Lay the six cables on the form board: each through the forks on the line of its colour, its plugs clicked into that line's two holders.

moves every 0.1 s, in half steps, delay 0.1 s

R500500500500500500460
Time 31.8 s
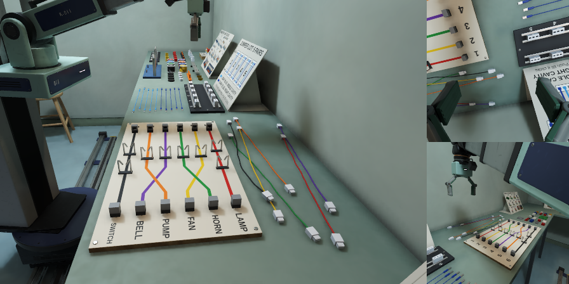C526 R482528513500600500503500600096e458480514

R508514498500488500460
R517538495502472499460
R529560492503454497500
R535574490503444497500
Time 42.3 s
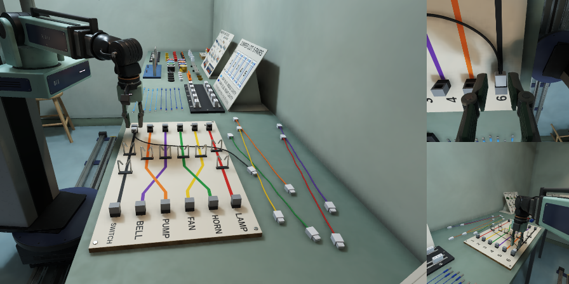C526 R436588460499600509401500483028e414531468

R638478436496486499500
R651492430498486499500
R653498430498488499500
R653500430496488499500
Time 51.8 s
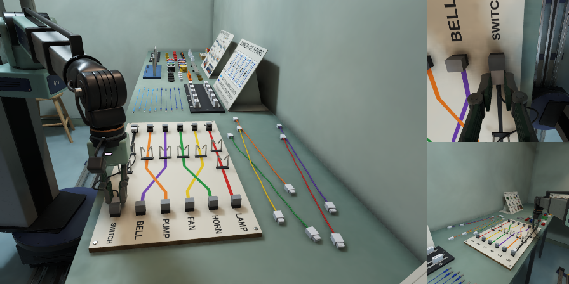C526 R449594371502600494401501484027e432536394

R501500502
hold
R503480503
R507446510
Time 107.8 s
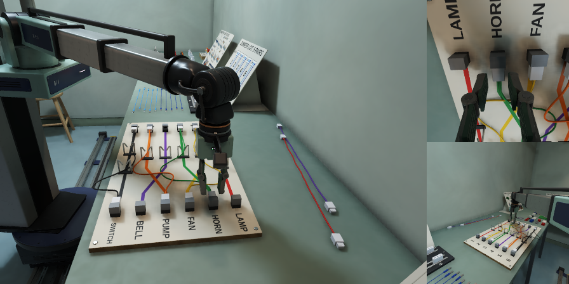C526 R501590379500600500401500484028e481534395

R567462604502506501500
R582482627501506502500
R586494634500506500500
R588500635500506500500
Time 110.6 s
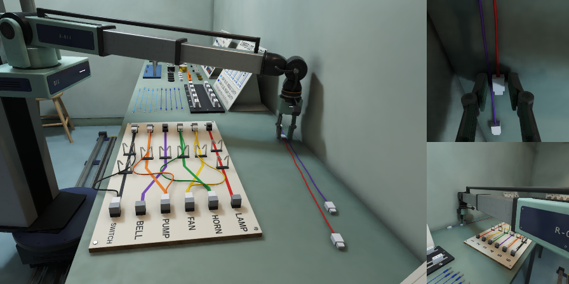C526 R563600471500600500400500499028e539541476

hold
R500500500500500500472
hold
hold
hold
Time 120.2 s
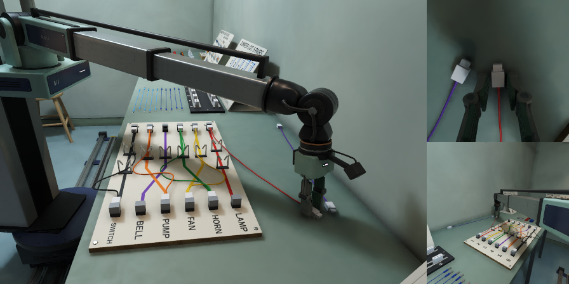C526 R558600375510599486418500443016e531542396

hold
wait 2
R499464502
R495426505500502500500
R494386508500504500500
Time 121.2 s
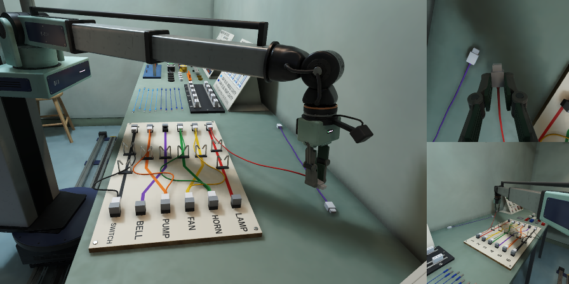C526 R556579377509599486416500446016e529523398

R472366520500508500500
R448392500501516502500
R418426475501528502500
R391462454500538500500
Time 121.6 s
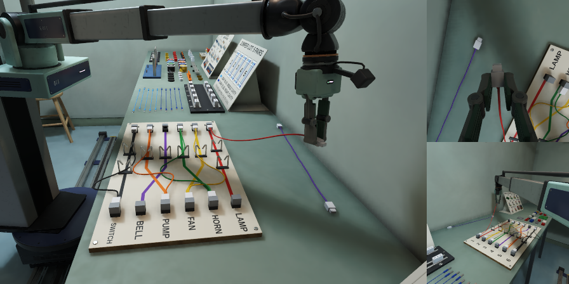C526 R551556380509599485414500449016e525503401

R376484444500544500500
R372504445500544500500
R375524446500540500500
R397558446500528500500
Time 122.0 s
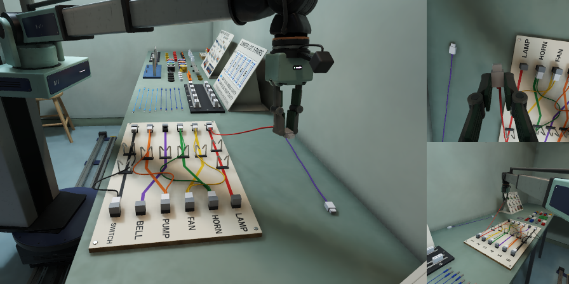C526 R529552371505599484404500474016e504500393

R425588447501516502500
R460616453
R484630465
R496626493
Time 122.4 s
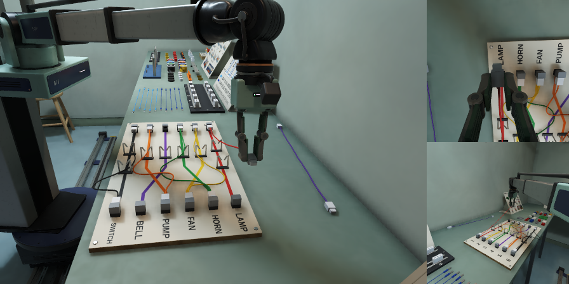C526 R517564363503599484401500483016e496510388

R494614524
R486582568
R480552605
R477538625
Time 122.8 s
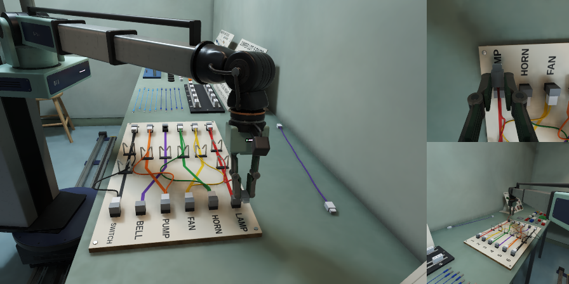C526 R516584365502599484401500483016e495527390

R479536618
R486544575
R494544529
R500532500
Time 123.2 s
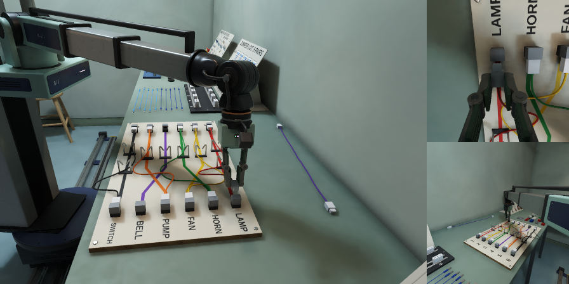C526 R513590384503599483401500483016e491533408

hold
hold
hold
R499500498
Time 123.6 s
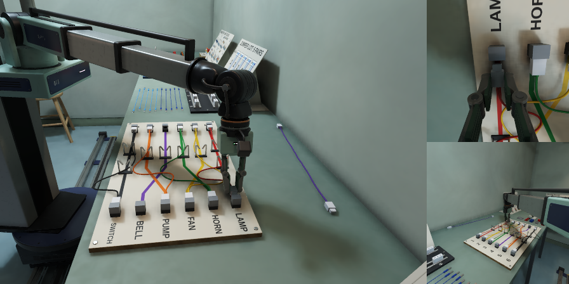C526 R513594384503599484401500483016e491537408

R500500494
R501500487
R501500483
R503500480
R504500478
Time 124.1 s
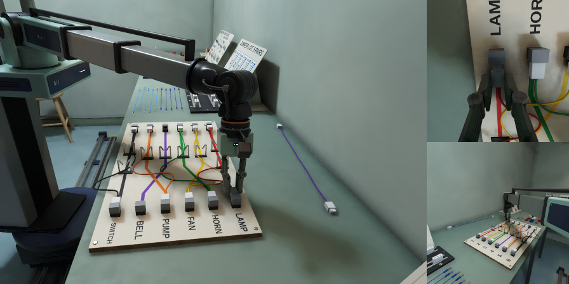C526 R513594383502599484401500483016e491537406

R505502474
R504502472
R505502474
hold
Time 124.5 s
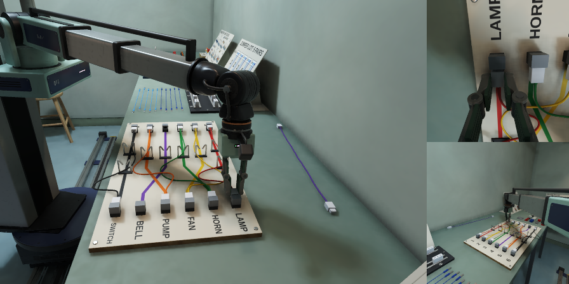C526 R513594381502599485401500483016e492537404

hold
R500502494
R499502504
R499502504
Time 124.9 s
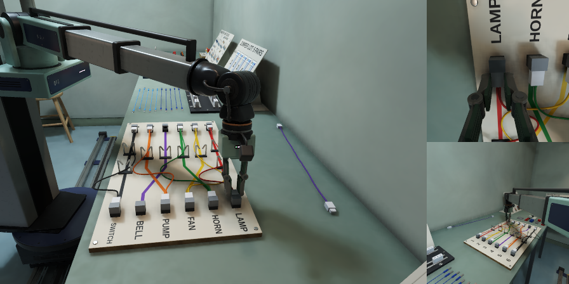C526 R513594381502599484401500483016e492537404

R499502504498500499500
hold
hold
hold
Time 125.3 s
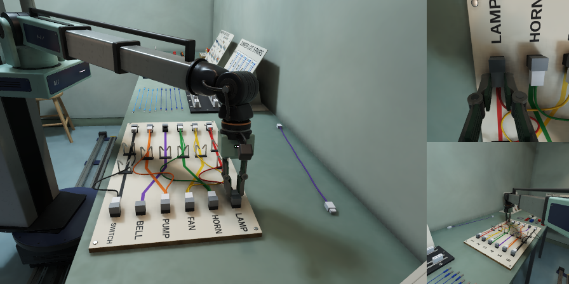C526 R513594381503599483401500483016e491537405

R499500502500500500512
hold
hold
hold
R501482502502500501500
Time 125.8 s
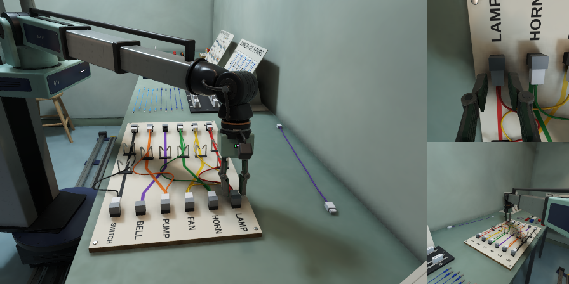C526 R513594381503598483401500483028e491537405

R502450508502502501500
R514434535504502499500
R533440578504504499500
R550464617506504498500
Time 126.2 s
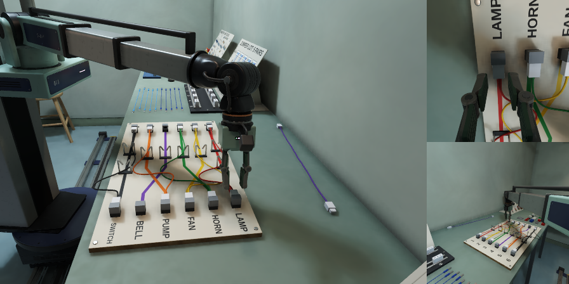C526 R514588383503599484401500484028e492531406

R561482641506504500500
R562494647506504500500
R563500648506504500500
R563502648506504498500
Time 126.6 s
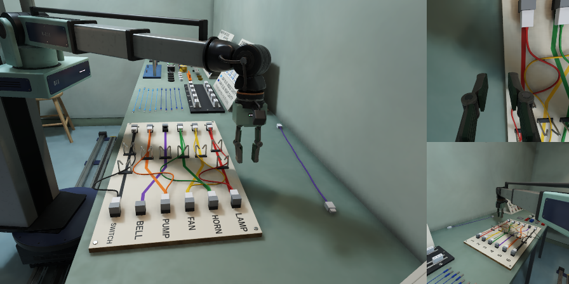C526 R523583404503599487401501486028e500527423

R563500648508504498500
R561500649508504498500
R563500648506504500500
R563500650506504500500
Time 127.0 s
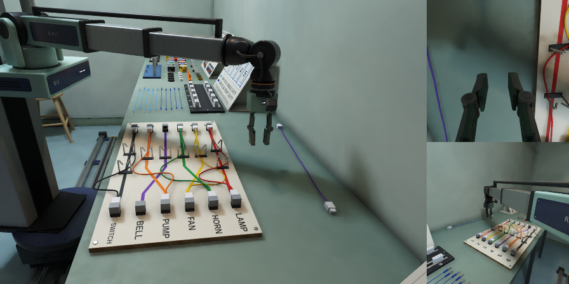C526 R536584432504600491401503489028e512527449

R563500650506504500500
R563500650508504498500
R563500648508504498500
R563500648508504498500
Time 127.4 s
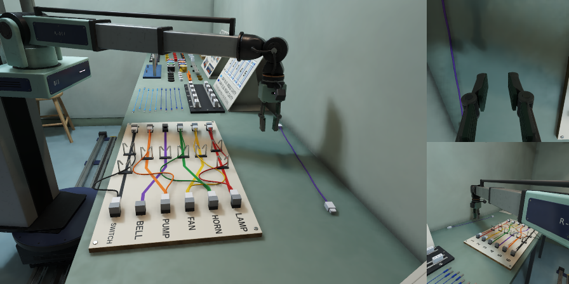C526 R545584454503600494400503491028e519527464

R563502648
R560510645506504500500
R558524637506504500500
R549534615
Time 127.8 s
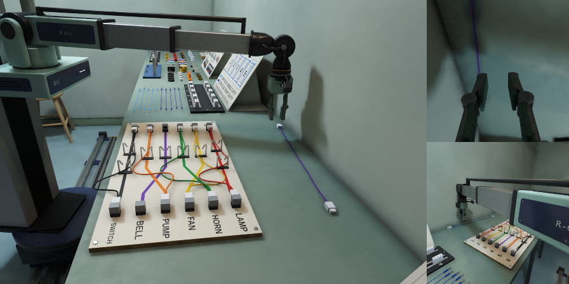C526 R558584482504600498400504494028e532528489

R537536587506502498500
R522528554
R510516526
R503508510
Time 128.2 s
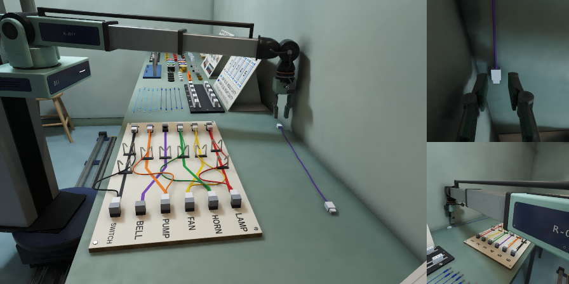C526 R564590496504600500400504495028e537532499

hold
hold
hold
R502524499499500498500
R504546499499500496500
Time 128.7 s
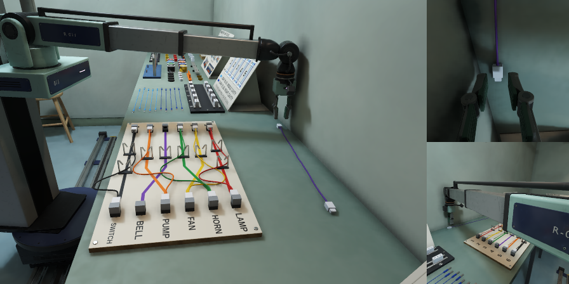C526 R564590497505600501400505495028e537533499

R504558499
R504550499
R502532499
hold
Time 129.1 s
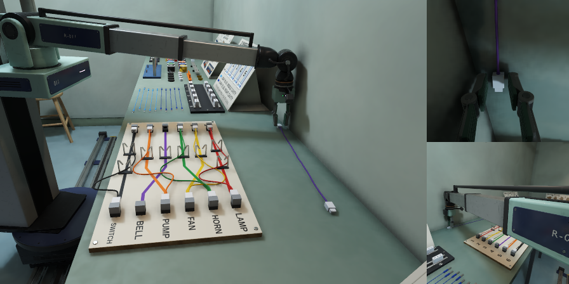C526 R565598496506600500400506495028e536540499

R500504500
hold
hold
hold
R500500500500502500472
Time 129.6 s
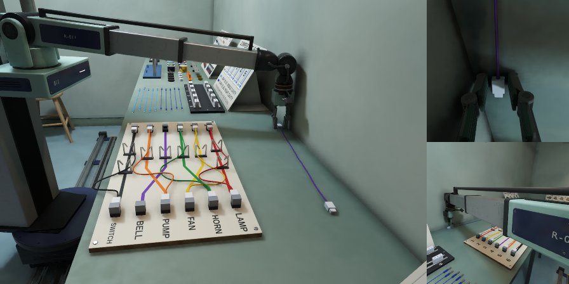C526 R565600496506600500400506495028e536542499

hold
hold
hold
hold
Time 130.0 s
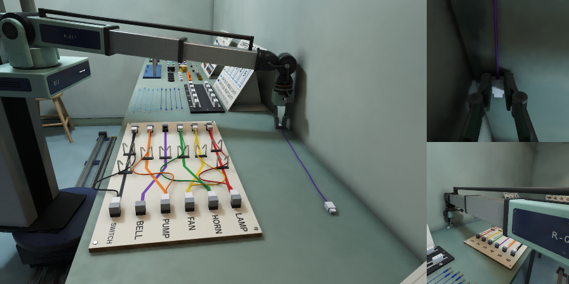C526 R565600496506600500400506496016e536542499

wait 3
R476476490500498500500
R452452478
R421434464500496500500
R402436455500496500500
